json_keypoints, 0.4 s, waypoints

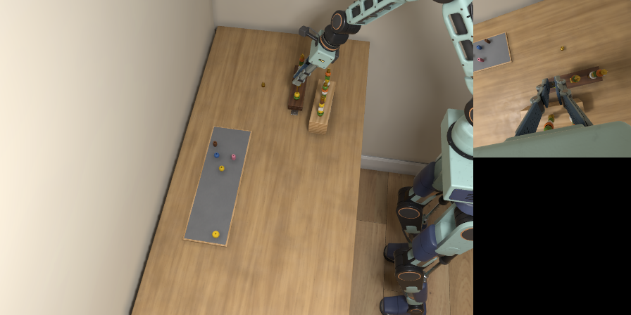R 546 -234 127, 43 0 -90, -1 -100 0, 15. Base. Camera 483 1000 1468, 13 -55 -83, -98 -18 -3
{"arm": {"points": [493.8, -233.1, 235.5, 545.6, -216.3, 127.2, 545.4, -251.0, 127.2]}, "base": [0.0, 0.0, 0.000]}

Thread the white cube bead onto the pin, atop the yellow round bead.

{"arm": {"points": [493.7, -232.1, 207.1, 545.6, -216.4, 98.8, 545.3, -248.7, 98.8]}}
